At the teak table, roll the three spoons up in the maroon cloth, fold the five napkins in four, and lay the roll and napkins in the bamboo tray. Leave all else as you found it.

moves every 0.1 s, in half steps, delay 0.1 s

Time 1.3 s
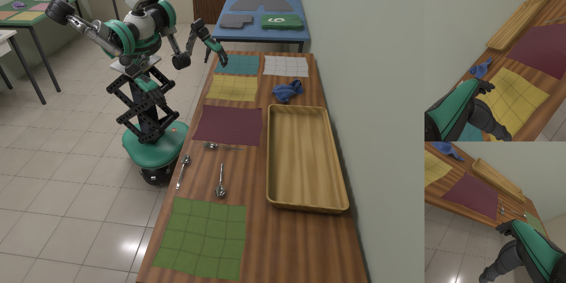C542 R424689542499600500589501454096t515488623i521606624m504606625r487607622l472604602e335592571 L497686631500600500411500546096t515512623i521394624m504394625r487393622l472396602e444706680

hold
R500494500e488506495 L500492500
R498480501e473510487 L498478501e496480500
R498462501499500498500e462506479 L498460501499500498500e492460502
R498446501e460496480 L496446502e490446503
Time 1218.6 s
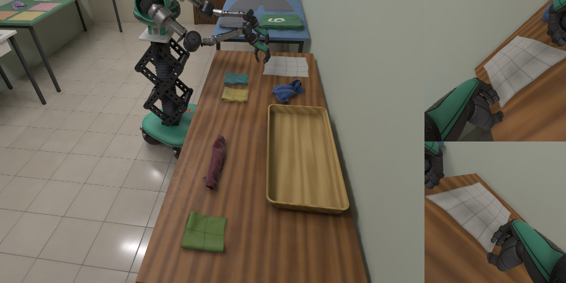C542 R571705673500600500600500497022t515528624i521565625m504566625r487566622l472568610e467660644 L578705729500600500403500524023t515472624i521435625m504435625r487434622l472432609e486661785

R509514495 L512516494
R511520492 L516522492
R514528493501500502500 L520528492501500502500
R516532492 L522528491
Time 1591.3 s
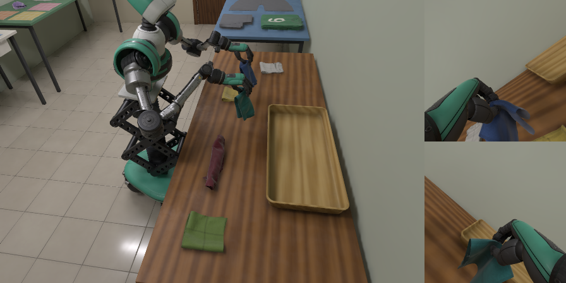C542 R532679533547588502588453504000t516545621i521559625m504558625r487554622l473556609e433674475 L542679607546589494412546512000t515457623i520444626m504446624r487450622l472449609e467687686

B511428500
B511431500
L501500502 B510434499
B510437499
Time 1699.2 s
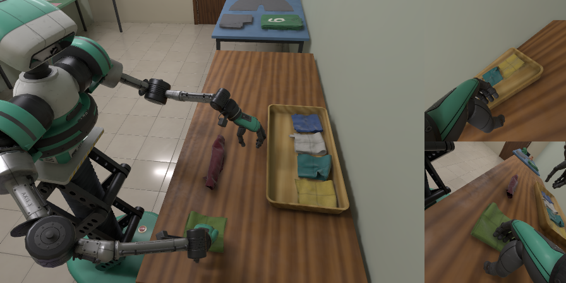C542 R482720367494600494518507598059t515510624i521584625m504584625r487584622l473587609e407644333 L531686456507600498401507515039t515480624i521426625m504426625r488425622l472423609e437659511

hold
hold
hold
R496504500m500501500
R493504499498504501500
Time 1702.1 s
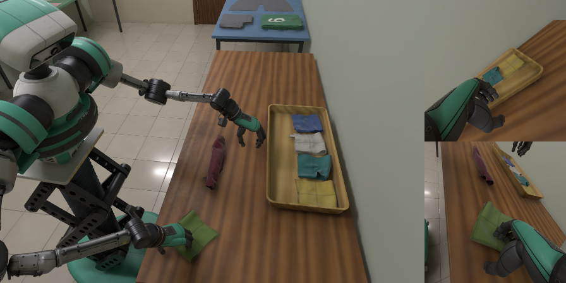C542 R460721371492600501582506557060t515510624i521584625m504584625r487584622l473587609e381636316 L531686456507600498401507515039t515480624i521426625m504426625r488425622l472423609e437659511

hold
Rm500499501
hold
R496504500
R494504501499504503500
R490504503499508503500
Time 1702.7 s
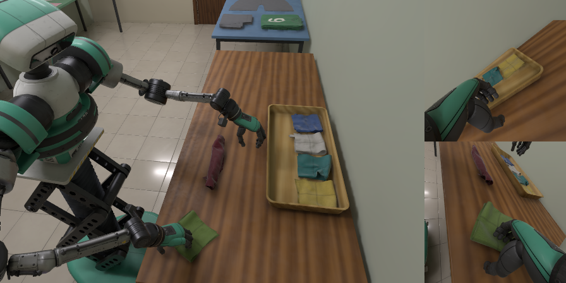C542 R459721372492600501582506557059t515510624i521584625m504584625r487584622l473587609e380636316 L531686456507600498401507515039t515480624i521426625m504426625r488425622l472423609e437659511

R487504505499512503500
R483504507501516502500
R482504509501522502500
R481504510499524503500
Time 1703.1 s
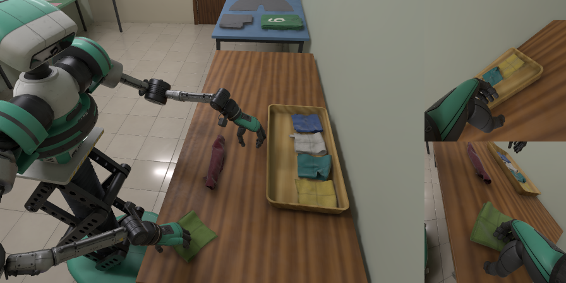C542 R458721372492600501586506550059t515510624i521584625m504584626r487584622l473587609e379636315 L531686456507600498401507515039t515480624i521426625m504426625r488425622l472423609e437659511

R479504511499526503500
R477506512499528503500m499500500
R477506512501528502500m500501500
R479504511501528502500
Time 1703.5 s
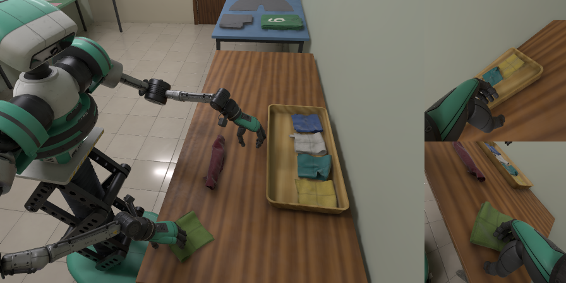C542 R454721375492600503594507534059t515510624i521584625m504584625r487584622l473587609e376637315 L531686456507600498401507515039t515480624i521426625m504426625r488425622l472423609e437659511

R481504510501526502500m501500500
R482504509499524503500
R482504509499522503500m500498500
R483504511499524503500
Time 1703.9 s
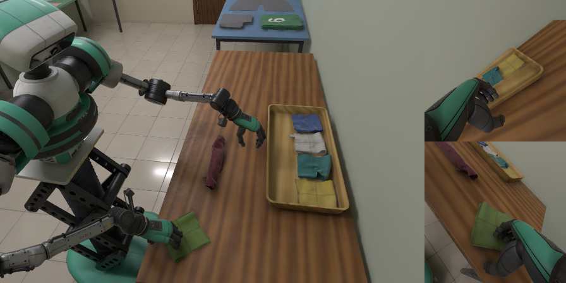C542 R451721377493600504598506517060t515510624i521584625m504585625r487584622l473587609e374639315 L531686456507600498401507515039t515480624i521426625m504426625r488425622l472423609e437659511

R483504511500526500500m500498501
R483504511500526500500
R481504512501526502500
R481504512499526503500
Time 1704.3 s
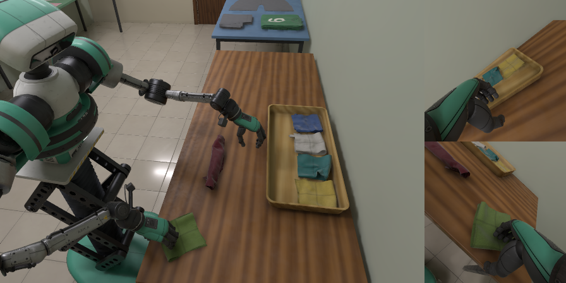C542 R448721379494600505600506500060t515510624i521584625m504585625r487584622l473587609e373641316 L531686456507600498401507515039t515480624i521426625m504426625r488425622l472423609e437659511

R481504512499526503500
R485504510501526502500
R485504510501524502500e508512507
R486504507501520502500
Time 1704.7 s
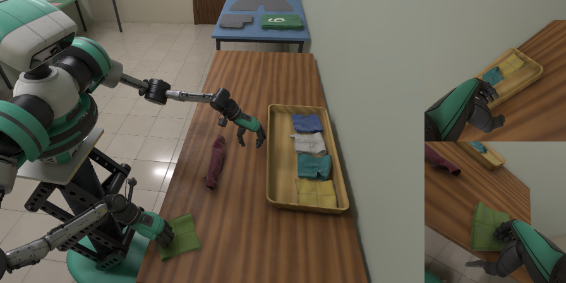C542 R445721381495600506598506483060t515510624i521584625m504585625r487584622l473587609e374644317 L531686456507600498401507515039t515480624i521426625m504426625r488425622l472423609e437659511

R488504506501518502500
R489504506501514502500m500498500
R491504505500510504500
R495504503
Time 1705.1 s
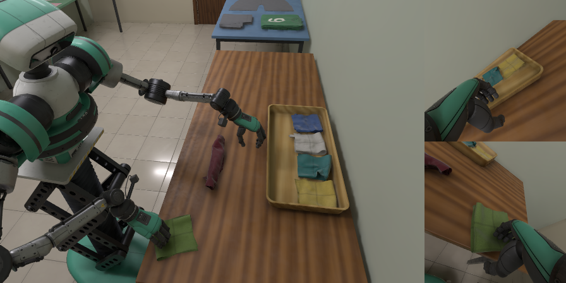C542 R443721382496600507595506471060t515510624i521584625m504584625r487584622l473587609e375646319 L531686456507600498401507515039t515480624i521426625m504426625r488425622l472423609e437659511

R496504502501502502500
R498504501
hold
Rm500500501
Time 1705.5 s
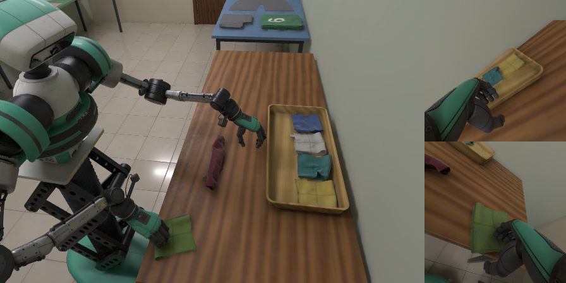C542 R443721383496600507595506469059t515510624i521584625m504583625r487584622l473587609e375647319 L531686456507600498401507515039t515480624i521426625m504426625r488425622l472423609e437659511

hold
R496504500
R494504501501502502500
R491504505
R488504506
R484504508501502502500
